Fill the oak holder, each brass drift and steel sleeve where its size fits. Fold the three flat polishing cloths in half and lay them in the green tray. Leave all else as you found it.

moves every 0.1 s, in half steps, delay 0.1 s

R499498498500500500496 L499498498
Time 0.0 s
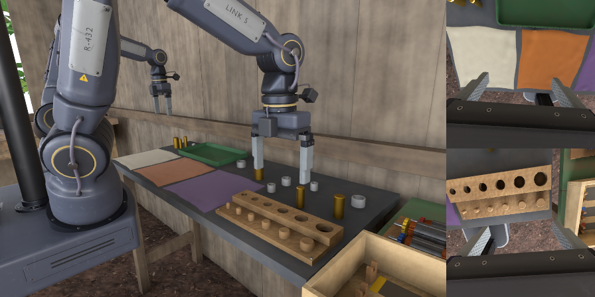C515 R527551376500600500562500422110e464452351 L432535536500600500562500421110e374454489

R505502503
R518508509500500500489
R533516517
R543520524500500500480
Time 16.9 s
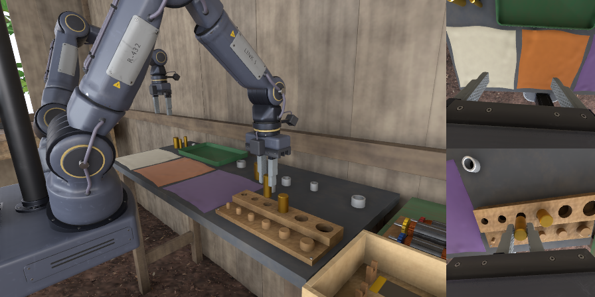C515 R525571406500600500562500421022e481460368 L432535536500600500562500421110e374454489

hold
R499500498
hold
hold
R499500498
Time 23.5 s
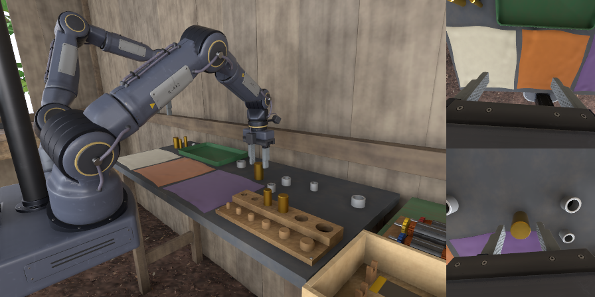C515 R528579470500600500562500421055e490484411 L432535536500600500562500421110e374454489

R499518498
R500512497
R502506499
R500502500
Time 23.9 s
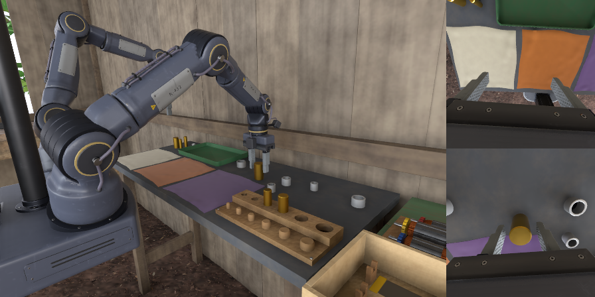C515 R528583470500600500562500421055e490486412 L432535536500600500562500421110e374454489

hold
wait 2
R497498497500500500493
hold
hold
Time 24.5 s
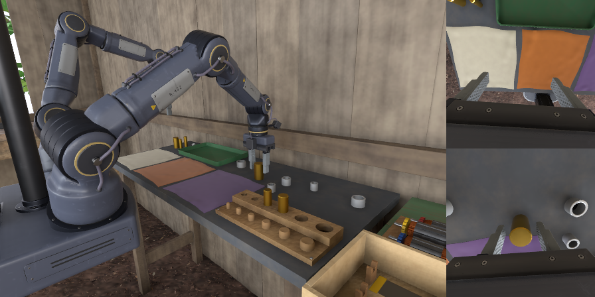C515 R528583470500600500562500421053e490486412 L432535536500600500562500421110e374454489

R499498498500500500493
hold
R499498498500500500493
hold
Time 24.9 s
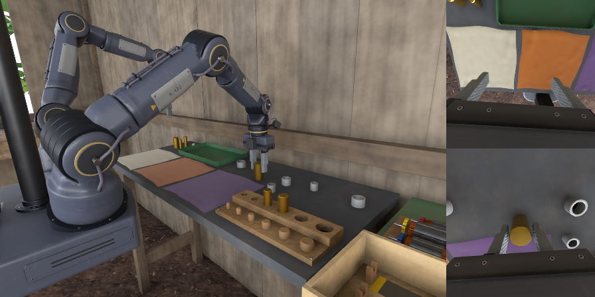C515 R527583470500600500562500421035e490486412 L432535536500600500562500421110e374454489

R500500497500500500493
hold
hold
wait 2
R500484497
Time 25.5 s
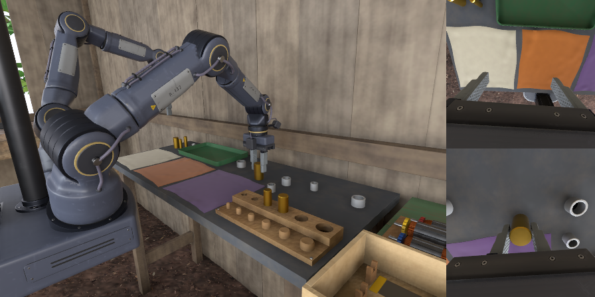C515 R527583470500600500562500421035e490486412 L432535536500600500562500421110e374454489

R500468497
R500446500
R499430498e495476481
R502430483e497470471
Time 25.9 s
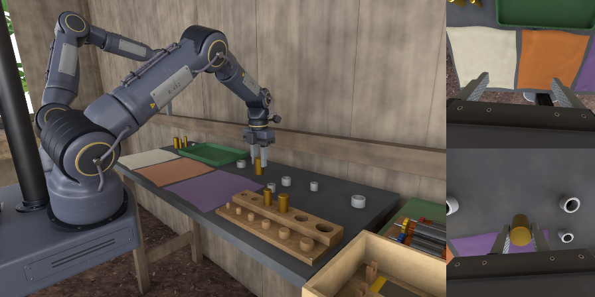C515 R528574470500600499562500421035e489482410 L432535536500600500562500421110e373454489

R509440464e496468464
R514464442
R516482429
R518494422
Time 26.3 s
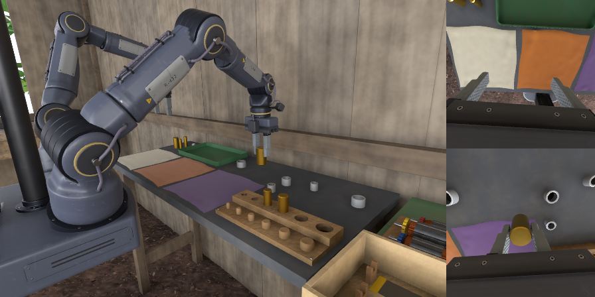C515 R530566460500600500562500421035e489475401 L432535536500600500562500421110e373454489

R519496419
R519496419
R517496421
R518496422
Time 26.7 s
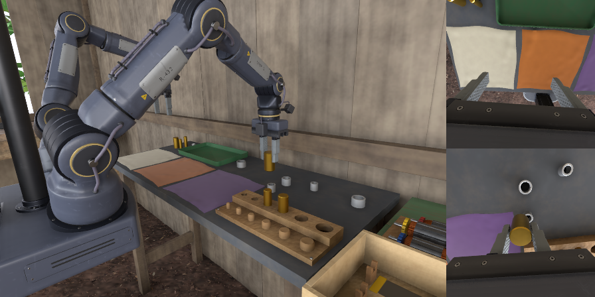C515 R534566443500600500562500421035e490471390 L432535536500600500562500421110e373454489

R518496422
R517496421
R516496422
R517494421
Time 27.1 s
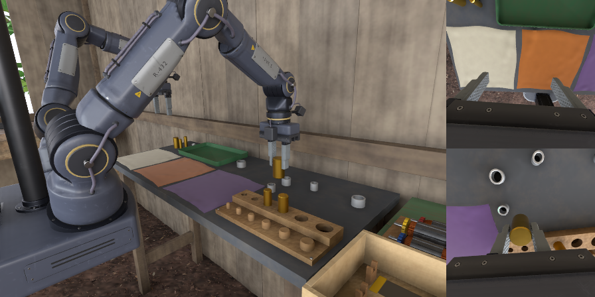C515 R539566427500600500562500421035e489468381 L432535536500600500562500421110e374454489

R517494423
R517496421
R517496423
R518496422
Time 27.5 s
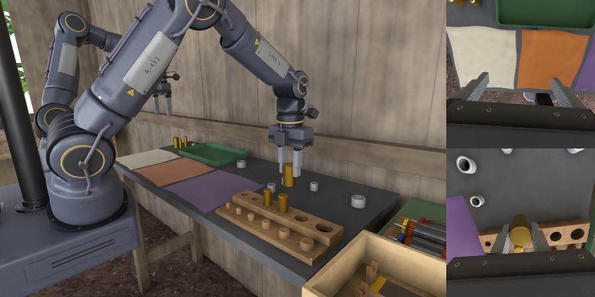C515 R543566411500600500562500421035e489466372 L432535536500600500562500421110e374454489

R517496423
R517496421
R517494421
R518494422
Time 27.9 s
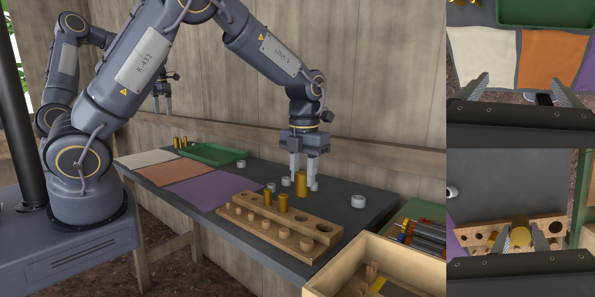C515 R547566395500600500562500421035e488465365 L432535536500600500562500421110e374454489

R518496422
R517500423
R515504428
R510516447
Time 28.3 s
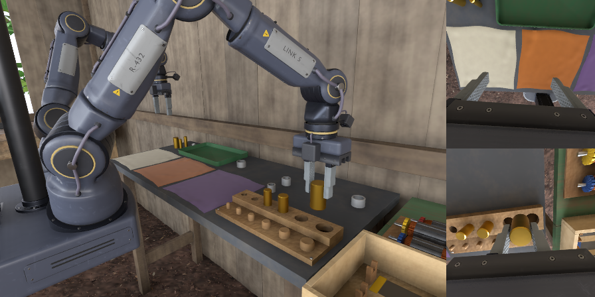C515 R551567380500600500562500421035e488466359 L432535536500600500562500421110e374454489

R504528471
R499530490
R499520498
R497506500
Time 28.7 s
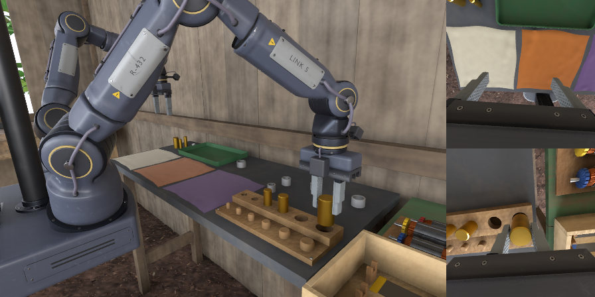C515 R552573376500600500562500421035e490469358 L432535536500600500562500421110e374454489

hold
R497496500
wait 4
R497494503
hold
